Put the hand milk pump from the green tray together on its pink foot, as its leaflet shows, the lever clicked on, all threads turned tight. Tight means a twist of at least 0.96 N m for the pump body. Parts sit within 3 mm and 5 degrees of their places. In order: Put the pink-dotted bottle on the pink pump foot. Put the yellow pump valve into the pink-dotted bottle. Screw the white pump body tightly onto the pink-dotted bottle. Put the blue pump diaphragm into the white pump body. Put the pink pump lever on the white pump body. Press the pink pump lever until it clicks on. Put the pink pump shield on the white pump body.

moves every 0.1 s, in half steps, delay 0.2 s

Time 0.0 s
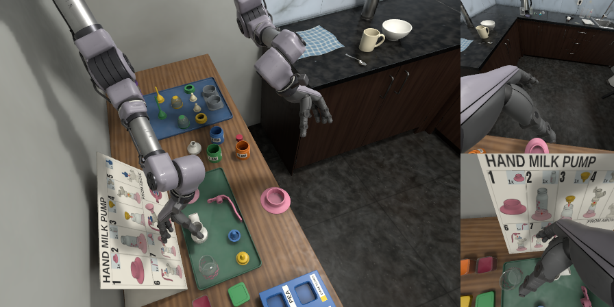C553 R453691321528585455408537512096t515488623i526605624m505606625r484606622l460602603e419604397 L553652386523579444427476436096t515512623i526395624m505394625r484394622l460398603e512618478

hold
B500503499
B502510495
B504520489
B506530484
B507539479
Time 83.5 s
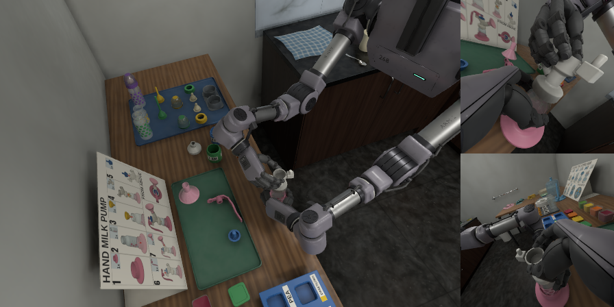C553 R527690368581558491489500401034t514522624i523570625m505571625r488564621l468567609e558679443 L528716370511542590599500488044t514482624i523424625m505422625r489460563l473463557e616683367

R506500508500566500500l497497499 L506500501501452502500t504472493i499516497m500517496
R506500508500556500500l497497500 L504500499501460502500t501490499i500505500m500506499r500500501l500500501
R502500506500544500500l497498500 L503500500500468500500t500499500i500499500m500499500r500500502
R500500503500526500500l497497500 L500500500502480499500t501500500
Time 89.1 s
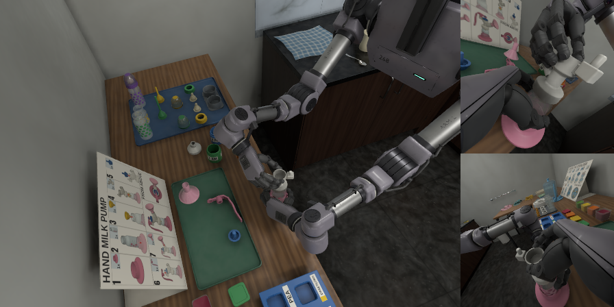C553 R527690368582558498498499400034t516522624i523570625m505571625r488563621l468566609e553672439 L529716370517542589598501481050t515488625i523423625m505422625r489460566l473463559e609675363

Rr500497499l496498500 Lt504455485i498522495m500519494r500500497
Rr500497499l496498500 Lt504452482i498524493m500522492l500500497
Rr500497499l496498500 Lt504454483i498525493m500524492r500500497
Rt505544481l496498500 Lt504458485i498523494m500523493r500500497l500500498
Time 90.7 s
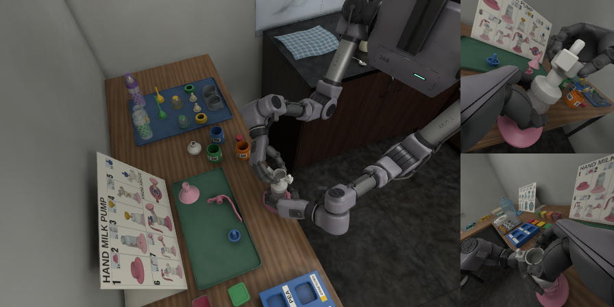C553 R528690370561558446434500425034t514522624i523570625m505571625r488564621l468567609e582694449 L528716370471542586595500532047t514484624i523423626m505421626r488459558l473461553e631696385

R498500497500476500500t506544481l497498500 L497500500501516502500t500503500i500497500m500497500
R495500494502458499500l497497500 L494500499500530500500t500504500i500497500
R494500492500442500500l496497500 L494500499500542500500t500503500i500497500
R493500491500436500500r500496499l496498500 L493498498500548500500t501501500i500499500m500501500r500501504l500501503
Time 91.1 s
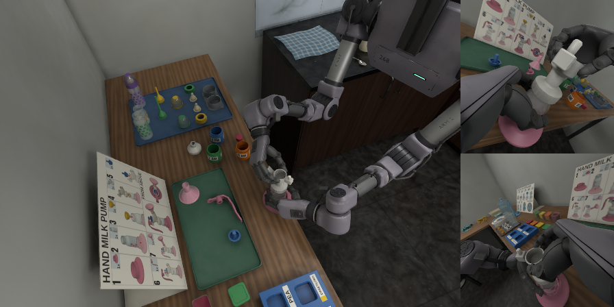C553 R528691369566558453442500419034t515522624i523570625m505571625r488563621l468567609e574691449 L529717370477542588597500525052t513487624i523420626m505418626r488459558l473461553e628694379

R495500494500436500500r500496499l496498500 L496498498500546500500t502497500i500502499r500501508l500501507
R498498494500444500500r500496499l496498500 L497498500500540500500t501494500i500505499m500505499
R499498496501458502500l496498500 L499498498500530500500i500505500m500505500
R500500497501476502500l496498500 L500500500499518498500t500500501i500505500m500505500
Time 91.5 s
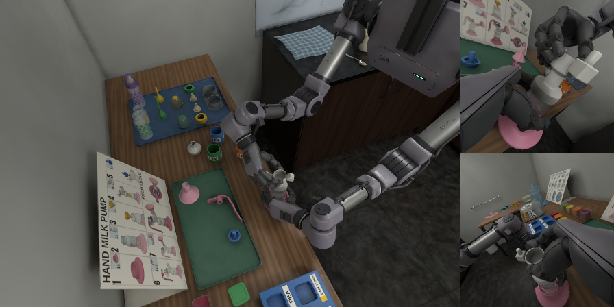C553 R527691369581558488485500401034t515522624i523570625m505571625r488563621l468566609e556677442 L529717370508542591600500491053t515487624i523420625m505418626r489460563l473462558e614680366

R502500499500490500500l496498500 Lt500499500i500501500m500501500
R502500503500506500500l496498500 L503502500498496501500t501480497i499508499m500507498r500500499l500500498
R501500504503522500500l496498500 L503502500498484501500t503461489i499516497m500515495r500500497
R502502509503542500500l496497500 L506502501500470500500t505452481i498524494m500523492l500500497
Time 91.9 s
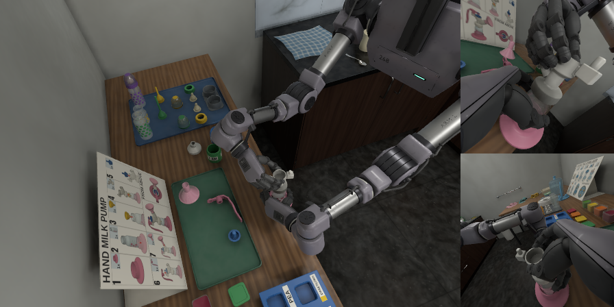C553 R527690368582558500500499400034t515522624i523570625m505571625r488563621l468566609e553673439 L529716370518542589598500480048t515486625i523423625m505422625r489460566l473462560e610676363

R502502509500558500500t507544481r500495498l497497500 L506500501502458499500t505457484i498523494m500522492r500500497
R506502511500566500500l497497499 L506502501502452499500t505460485i498524494m500523492r500500497l500500498
R507502512502564499500l497497499 L504500502500452500500t503471492i499517497m500517496r500500498
R503500508500556497500l497497500 L503500500500458500500t501490498i500506499m500506499r500500501l500500501
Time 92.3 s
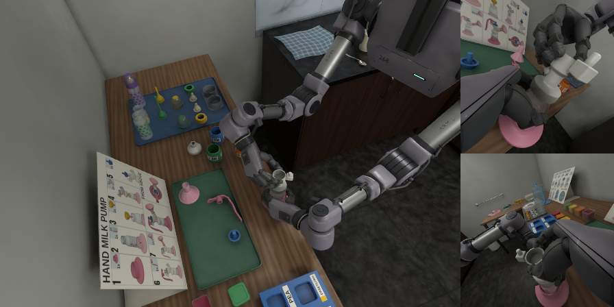C553 R527691369576558472466500406034t515522624i523570625m505571625r488564621l468567609e567688448 L529716370496542590600500505043t514481624i523424625m505421625r489460562l473462557e623690374

R502500506500544500500l496498500 L503500500501468502500t501500500i500499500m500499500r500500502
R502500503500526500500l496497500 L502500499501480502500i500499500l500500501
Rl496497500 Lt501500500i500499500m500499500
R499500498502494499500l496497500 L499500498500504500500i500499500
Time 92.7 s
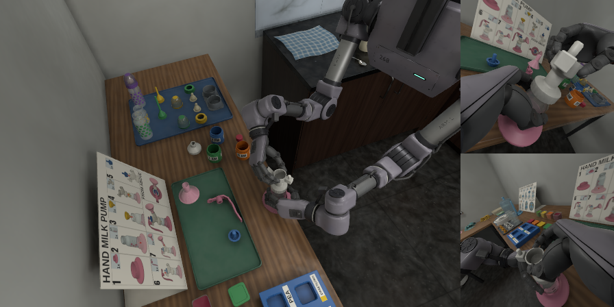C553 R528691369561558446434499425034t515522624i523570625m505571625r488564621l468567609e581694449 L529716370472542586595500531046t514483624i523422625m505420625r489460562l473462557e631696384

R498500497503478500500l496497500 L497500500500516500500t500501500i500497500m500498500
R495500494501458502500l496497500 L496500498500530500500t500502500m500497500
R494500492500442500500r500496499l496497500 L493498498500542500500
R491500492502436499500r500496499l496498500 L492498496500548500500t500502500m500500499
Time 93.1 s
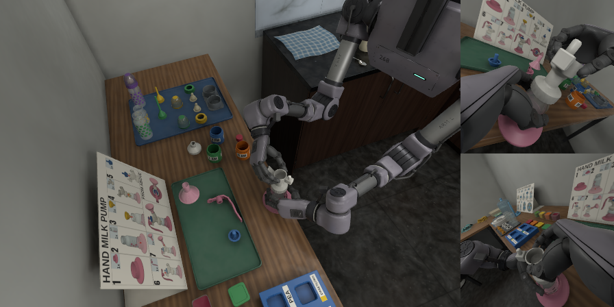C553 R528691369566558452442500419034t515522624i523570625m505571625r488563621l468566609e574692449 L529717370477542588597500525050t514484624i523420626m505418626r489460563l473462557e628694379

R494500492502436499500r500496499l496498500 L495498497500546500500t501500500i500502500m500502500r500500504l500500502
R498498494500444500500r500496499l496498500 L499498498500540500500i500505500m500505500
R499498496500458500500r500496499l496498500 L499498498500532500500m500505500l500500502
R502498499500474500500r500496499l496498500 L500500500500520500500i500505500m500505500
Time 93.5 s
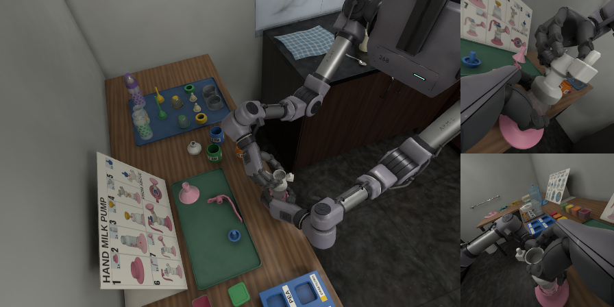C553 R527691368581558487485500401034t516522624i523570625m505571625r488563621l468566609e556677442 L529717370508542590600500492053t515487624i523420626m505418625r489460565l473462558e614681366

R500498500500488500500r500497499l496498500 L500500500499508498500i500501500m500501500
Rl496498500 Lt500481497i499509498m500507498r500500498l500500499
R500502500501502502500r500497499l496498500 Lt502462490i499518496m500516495r500500497l500500497
R499500498501502502500r500497499l496498500 Lt504451482i498525493m500523492r500500497
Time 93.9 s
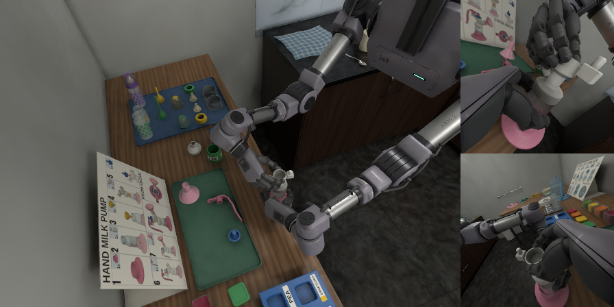C553 R527691369582557501502499400034t516522624i523570625m505571625r488563621l468566609e552671438 L529716370519542589598500479049t516487624i523423626m505422625r489460566l473462559e608674362

Rr500497499l496497500 Lr500500497l500500498
R501500502502506499500t505544481r500497499l496497500 L499498498500496500500t505453482i498526493m500525492r500500497l500500498
R501500504502516499500r500497499l496497500 L502500499500488500500r500500497l500500498
R502502506501524502500r500496499l496497499 L503502500500482500500r500500497l500500498
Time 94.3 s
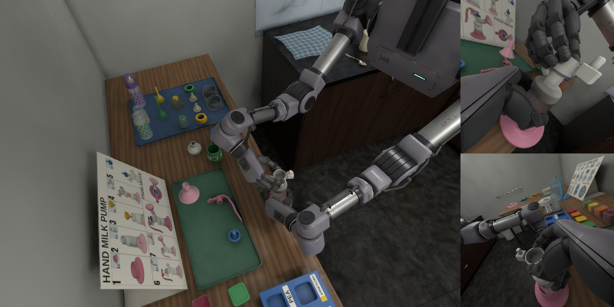C553 R527691368582558500500499400034t516522624i523570625m505571625r488563621l468566609e553672439 L529716370519542589598500480044t515482624i523424625m505422625r489459562l473462556e609675363

R502502506501530502500l497497499 L504500502500478500500
R499500506502534499500l496497499 L502498499501476502500m500526491r500499497l500499498
R501500507502536499500l496497500 L502500499501474502500
R501500507500534500500t507544481l496497500 L503500500500474500500
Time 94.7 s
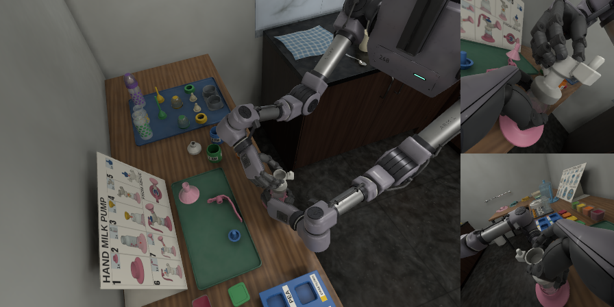C553 R528691369580558485481500402033t515522624i523570625m505571625r488564622l468567609e560682444 L529716370506543590600500493044t514482624i523424625m505422625r488459559l473462554e618685369

R501500504500532500500m500484494r500495498l497497500 L504500499500476500500r500499499l500499498
R500500503502528499500i498475491r500494498l497496500 L502500499501478502500
R500502503502524499500t509544481r500492497l497496500 L500500497501482502500
Rt510543481r500492497l497495500 Lt509456482i498525492r500499499l500499499
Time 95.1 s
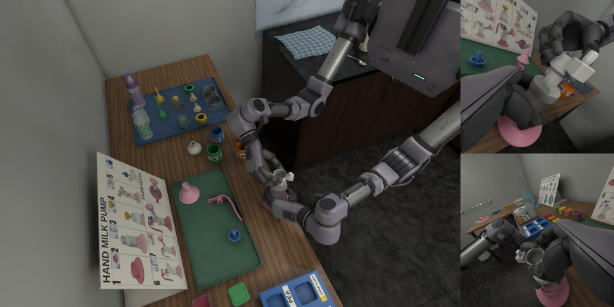C553 R528690369574558466459499409033t512522624i522569625m505571625r488566622l467571609e568689448 L529716370491543590599500510042t512480623i523425625m505422625r488458557l472461552e624691375

Rr500492497l497495499
Rt511543482r500492497l497495499
Rr500492497l497495499
R500502503503506500500r500492497l497495500 L502500496502494499500
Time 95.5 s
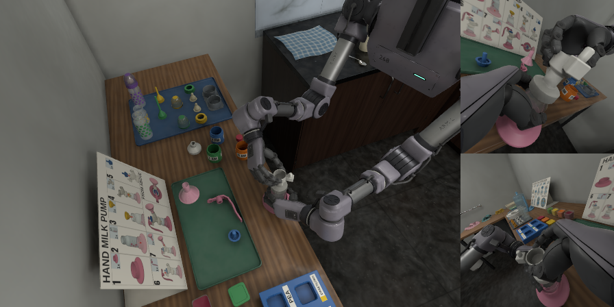C553 R528690369572557461453499412033t512522624i522569625m505572625r488566622l467571609e570690449 L529716370487543589599500514040t513480623i523427625m505424625r488456556l472460550e625692377

R498502504503512500500r500492497l497495500 L501500494502490499500t509456482
R498502504501516502500r500492497l497495500 L499500496501486502500
R499502506501520502500t511543482r500492497l497495500 L500500497501482502500
R501502504503524500500r500492497l497495500 L502500496502480499500
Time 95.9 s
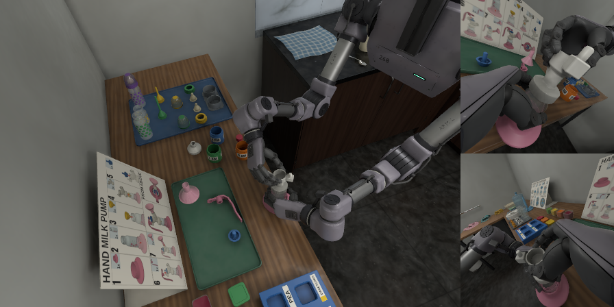C553 R528690369571557459450499413033t513522624i522569625m505572625r488566622l467571609e572691449 L529716370485543589599500516040t513480623i523427625m505424625r488456556l472460550e627693378

R500502503503522500500t512543482r500492497l497495500 L501498494502482499500
R498502504503520500500r500492497l497495499 L501498494503484500500
Rr500491497l497494499 L499500496503486500500t509455481i498522493
R497502502t513542482r500491497l498494500
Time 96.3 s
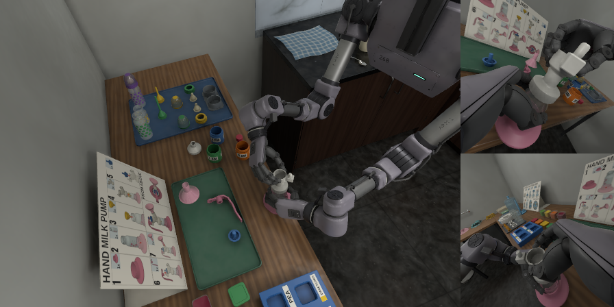C553 R528690369566557452441499419033t512523624i523570626m505572626r487567622l466573609e577693450 L529716370478543588597500524039t514481624i523428625m505426626r488456556l472460550e629695381

Rr500491497l498494500
R497502502502510503500r500491497l498494500
Rm500482493r500491497l498494500
Rr500491497l498494500
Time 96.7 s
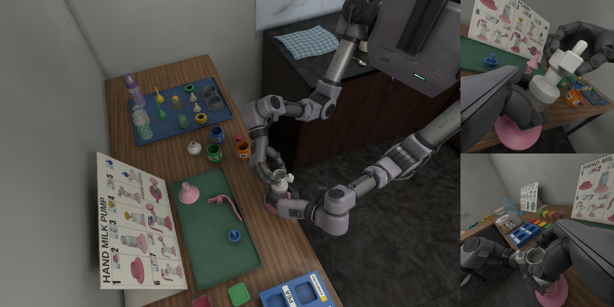C553 R528690369566557450440500420033t513523623i523570626m505572626r487567622l466573609e578693450 L529716371477543587597501526038t516481623i523429625m505427626r488456556l472460550e630695382

R497502502503508500500r500491497l498494500
Rr500491497l498494500
R498502504504512502500t513542482r500491497l498494500 L499500493502488499500
R498502504504516502500r500491497l498494499 L499500493502486499500
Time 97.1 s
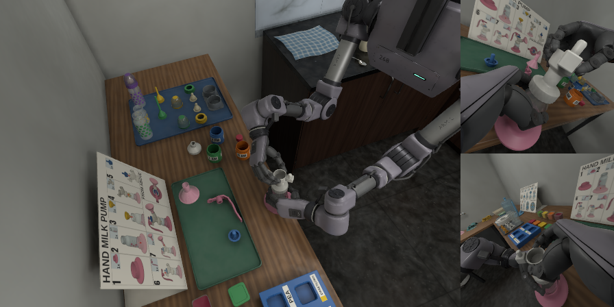C553 R528690369565557450439500420033t513523623i523570626m505572626r487567622l466573609e578693450 L529716371476543587597501526038t516481623i523429625m505427626r488456556l472460550e630695382

R498502504503516500500r500491497l498495499 L501500494503486498500
R498502504501516502500r500490497l499494500 L499498496503486498500
Rr500490496l499494500 L498500494
Rr500490496l499493500 L499500493503488500500
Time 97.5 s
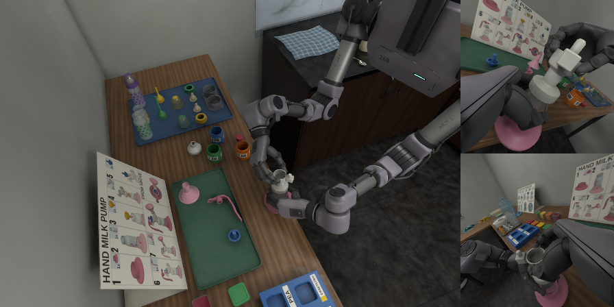C553 R528690369563556447436500423033t514523624i523570626m505572626r487568622l466574609e580694450 L529716371474543586596501528037t516481623i523430625m505428626r488456556l472460550e631696384

R497502502504510502500r500490496l499494500 Lt505454482i499519494
Rr500491497l499494500
Rr500491497l499494500
R497502502504508502500r500491497l500494500 L499500493502492499500
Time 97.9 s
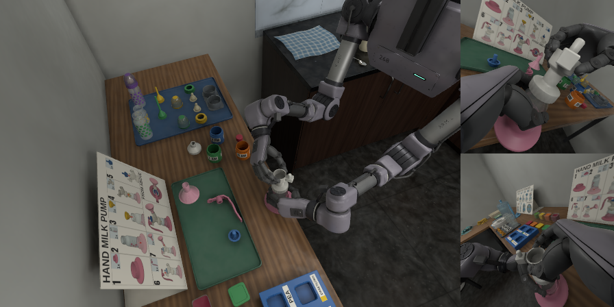C553 R528690369562557446435499424033t514523624i523570626m505572626r487567622l466574609e581694449 L529716371473543586596501530037t516481623i523430625m505428626r488456556l472460550e631696384

R496502501504496502500r500490496l500494500 L497500492502500499500
R494502499504486502500r500490496l500494500 L497500492502506499500t504464489i499514496m500516493
R492500499503486500500i498474490r500491497l500494500 L495498494502506499500t501487498i500505499m500506498r500500501
R496502501503490500500t510542482r500493497l500495499 L498500494502504499500t499500500i500499500m500499500
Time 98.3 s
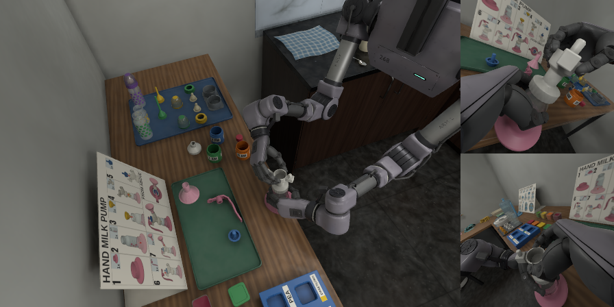C553 R528691369566557451441499419033t516523624i523570626m505572626r488566622l467571609e577693450 L529716371478543588597501524037t517481624i523430625m505428626r488456556l472460550e629695381

Rr500493498l500495499 L499502496502502499500t499500500
R501500502504500499500 Lt499500500m500499500
Lt500499500i500500499
R501500502t506544481m500485494r499495498l500498500 Lt500500499i500498500m500497500
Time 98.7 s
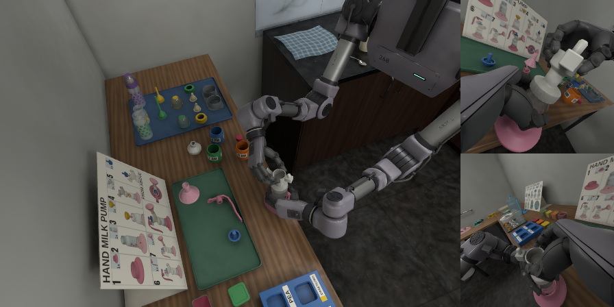C553 R527691369568558454445499416033t519522624i522569625m505570624r488563621l468566609e574692450 L529716370481542588598500521043t517485624i523428625m505426627r488456557l472460550e628694379

Lt499503500i501492500m500493499r500501502l500501503
Lt498505500i501488500m500490498r500503505l501502505
Lt497508500i501489500m500491499r500503506l501502506
L500498497t497509500i501491500m500492499r500502506l500501505
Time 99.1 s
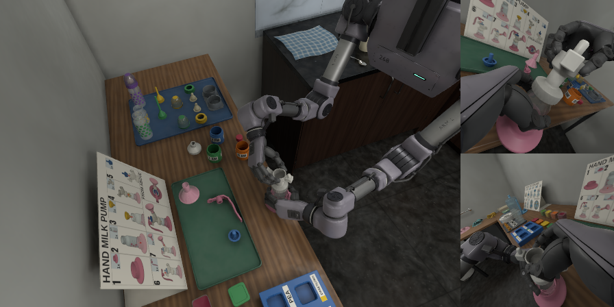C553 R527691369568558454445499417033t519522624i522569625m505570624r488562620l468565609e574692450 L528716370480542588597500522055t517490624i523420625m505419626r488457559l473461553e628694380

Rt503544481m500486495r499497499 L503492485t498507500m500496500r500501504l500501504
L506486472t500502500i500498500
Rt502542483i498477492m500487496r499498500 L509478460t501497500
Rt501538486i499479493m500488496r499498500 L510472451
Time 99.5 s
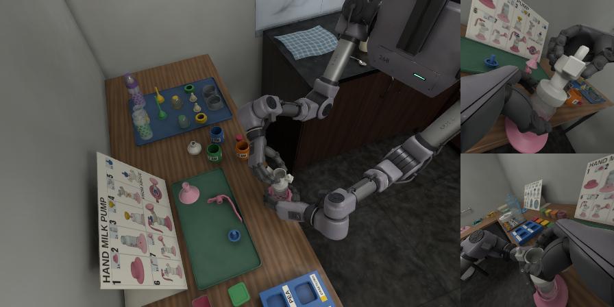C553 R528691369568558455445500417033t519522624i522569625m505569624r488561620l468565609e574692449 L529715367480542588598500522072t514499624i524412625m505412625r489460565l473463559e629694377

Rr499499500 L510470451
Rr499500500 L509472457
Rt502543483i498476492m500486496r499500500l500499500 L507478467
Rt502545481i498475491m500486495r499499499 L504486479
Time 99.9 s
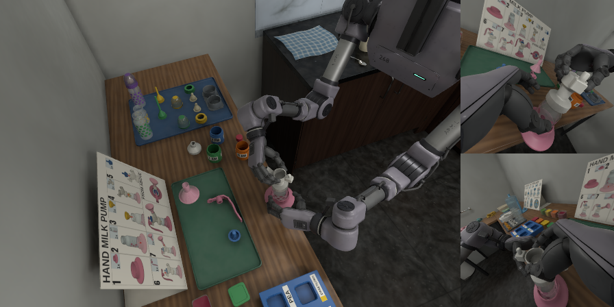C553 R528691369568558455445500417033t518521624i522569625m505570624r488562621l468565609e574692449 L532708356480542588598500522069t515495624i524412625m505412625r489460566l473463559e630692368

Rr499497499 L501492489
Rt503544481r500496499
R500500500498500501500
hold
